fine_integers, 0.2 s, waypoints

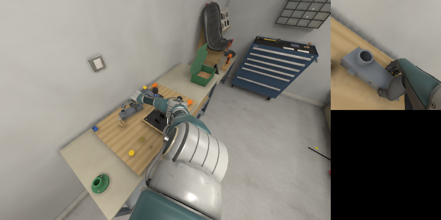R 554 -562 60, -4 -8 -100, 91 -42 0, 50, tips 16 15 125, 21 80 125, 4 79 125, -13 79 122, -34 78 112. Base. Head -68 49. Camera 82 -79 750, 24 -61 -75, -93 -37 0
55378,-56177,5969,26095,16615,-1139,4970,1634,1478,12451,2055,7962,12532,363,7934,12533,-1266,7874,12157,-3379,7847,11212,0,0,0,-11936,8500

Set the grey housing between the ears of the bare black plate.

55454,-56149,6813,26078,16621,-1139,3509,1862,5224,11333,2034,5661,12036,406,6759,12291,-1265,7306,12085,-3342,7923,11183,1,-4,0,-11929,8501
